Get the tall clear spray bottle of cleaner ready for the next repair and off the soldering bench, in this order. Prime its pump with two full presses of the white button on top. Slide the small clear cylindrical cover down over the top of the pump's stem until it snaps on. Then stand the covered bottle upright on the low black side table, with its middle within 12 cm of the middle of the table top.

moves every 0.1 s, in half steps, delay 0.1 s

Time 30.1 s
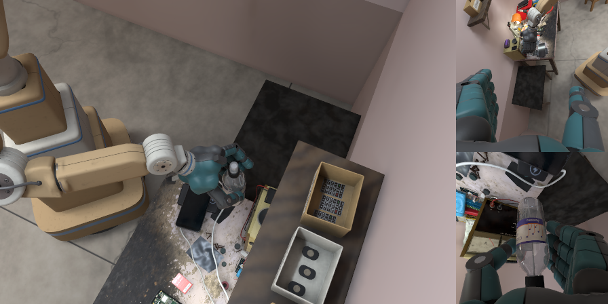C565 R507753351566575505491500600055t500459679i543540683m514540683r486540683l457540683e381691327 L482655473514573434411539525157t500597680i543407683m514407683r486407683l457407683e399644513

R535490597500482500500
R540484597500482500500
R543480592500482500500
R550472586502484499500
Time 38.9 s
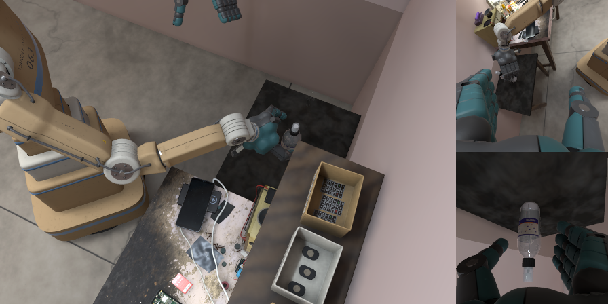C565 R544794403560574529456500590103t500433680i543562683m514562683r486562683l457562683e425751362 L482727473513573433412539525157t500597680i543407683m514407683r486407683l457407683e401720514

R449446477
R452446478
R458452478
R466460484
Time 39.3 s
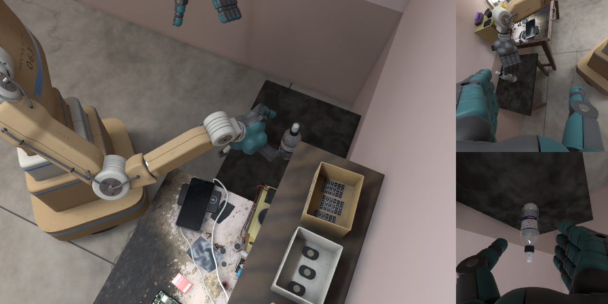C565 R534783398560574529456500590105t500433680i543563683m514563683r486563683l457563683e419754351 L482727473513573433412539525157t500597680i543407683m514407683r486407683l457407683e401720514

R475470489
R486482493
hold
L496496501
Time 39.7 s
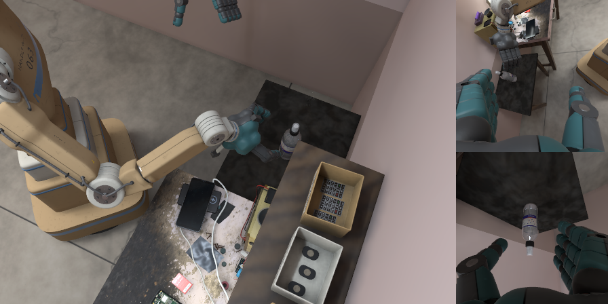C565 R530779396560574529456500590105t500433680i543564683m514564683r486564683l457563683e416753345 L482727473514573433412539525157t500597680i543407683m514407683r486407683l457407683e401720514

hold
hold
hold
hold
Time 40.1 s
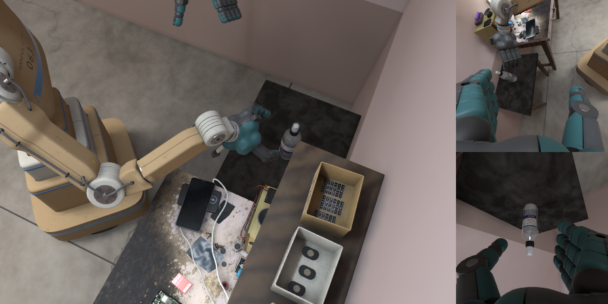C565 R530779396560574530456500590105t500433680i543563683m514563683r486563683l457563683e417753345 L482727473514573433412539525157t500597680i543407683m514407683r486407683l457407683e401720514

R497494500
hold
hold
hold
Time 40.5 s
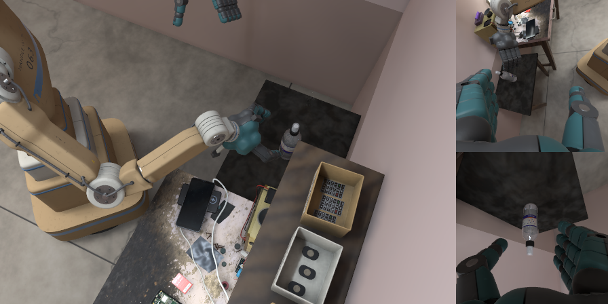C565 R530779396560574530456500590105t500433680i543563683m514563683r486563683l457563683e417753345 L482727473514573433412539525157t500597680i543407683m514407683r486407683l457407683e401720514

hold
hold
hold
hold
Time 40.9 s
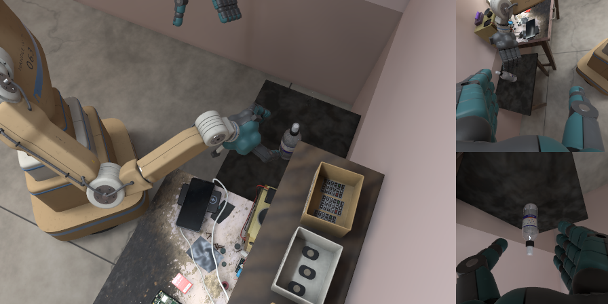C565 R530779396560574530456500590105t500433680i543563683m514563683r486563683l457563683e417753345 L482727473514573433412539525157t500597680i543407683m514407683r486407683l457407683e401720514

done
